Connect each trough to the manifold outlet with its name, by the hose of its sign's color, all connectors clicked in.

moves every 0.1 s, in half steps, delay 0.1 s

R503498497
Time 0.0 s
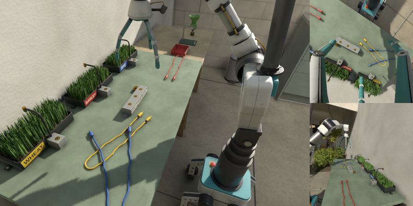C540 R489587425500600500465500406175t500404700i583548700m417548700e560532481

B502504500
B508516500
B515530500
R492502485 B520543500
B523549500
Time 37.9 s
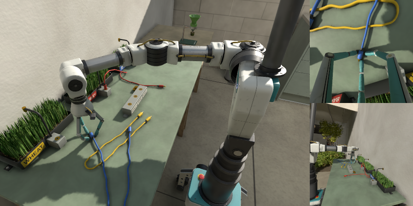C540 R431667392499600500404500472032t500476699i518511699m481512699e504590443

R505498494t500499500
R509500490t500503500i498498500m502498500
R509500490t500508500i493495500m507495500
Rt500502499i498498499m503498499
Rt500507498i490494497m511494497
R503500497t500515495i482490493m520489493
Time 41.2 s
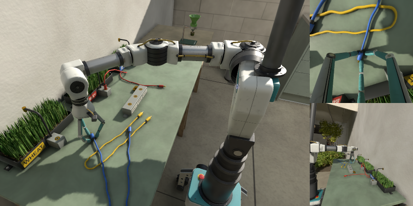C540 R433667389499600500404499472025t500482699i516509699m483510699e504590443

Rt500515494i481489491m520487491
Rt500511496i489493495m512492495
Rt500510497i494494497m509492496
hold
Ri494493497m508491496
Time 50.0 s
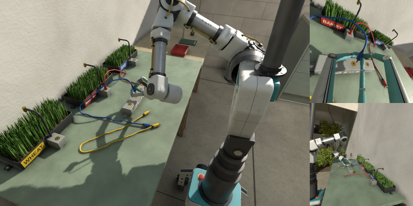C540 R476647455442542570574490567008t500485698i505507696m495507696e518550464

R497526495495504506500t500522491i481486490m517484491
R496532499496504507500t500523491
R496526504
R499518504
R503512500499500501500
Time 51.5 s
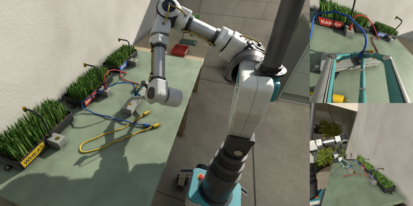C540 R478655453444547568579507560008t500485698i505506696m498507696e515558466

R504506498
hold
hold
R500498497500500500500
hold
hold
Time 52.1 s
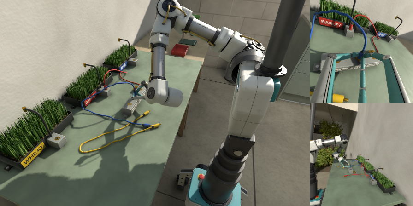C540 R478655453444547568579507561008t500485698i506506696m498507696e515558466

hold
hold
R501498499500500500500
hold
Ri481485490m515484490
Ri482485490m514484490
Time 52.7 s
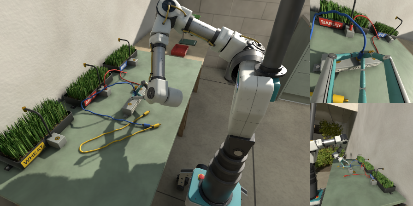C540 R478655453444547568579507561008t500485698i506506696m498507696e516558466

Rm515485490
Rt500522491m514485490
hold
Ri483485489
Rt500520493i485487491m512486492
Rt500509498i495494497m503494497
Rt500499500i504500501m496500500
Ri505500501m495501500
Rt500499499i505500500m495501500
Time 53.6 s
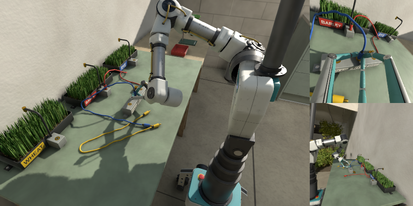C540 R478655453444547568579507561010t500484698i507507696m496507695e515558466

R503500497i503500500m498501500
R505500497500500497500i501500500
R503494500488498484500t500499501i506501503m491500504
R500482503471498469500t500505499i498497500m499496501
R496470507455498457500t500512497i489492496m508492497
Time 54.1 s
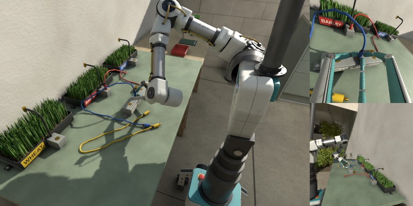C540 R478655453445549567579506561017t500482698i512507697m491508696e516557468

R493466507449496452500t500499502i504503502m492503503
R491466508445494451500t500497502i508504503m490505504
R488464508445494451500t500496502i511504503m489506504
R484466510442494451500t500498500i504501501m497502501
R482470511443494453500t500500499i499500500m501500500
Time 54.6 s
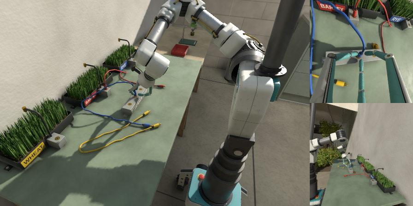C540 R479652453466584543579500562027t500480700i518510700m483509700e536552495

R482474511443494453500m501500500
R485476511443492453500
R488482508455494463500
R493488502
R498494496490498494500
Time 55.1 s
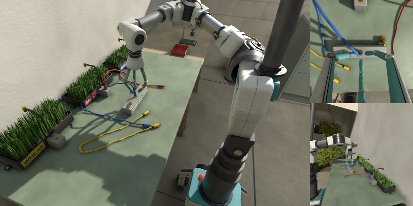C540 R477648453497600504576499565027t500480699i517510700m483510700e545563508

hold
hold
R501498499
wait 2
R503498500
hold
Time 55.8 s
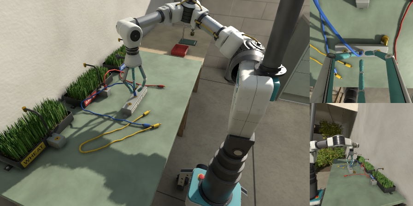C540 R477647453500600499576500565027t500480699i517510700m483510700e545564509

hold
R501498499
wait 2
R499498499t500503501i496497500m504498500
R496500496t500509501i495497500m505497500
R493500496t500506500i495497500m505497500
R494500495t500506500i495497500m505497500
